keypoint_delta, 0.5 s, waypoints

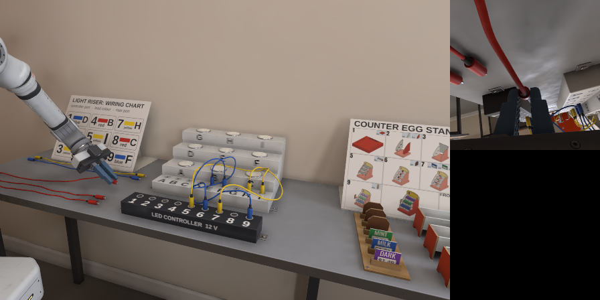R -357 371 872, 72 66 -23, 43 -15 89, 11. Base. Camera 427, 1 29 96, 100 -3 0

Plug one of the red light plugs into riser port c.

R590431475445551541448547510 B500500500
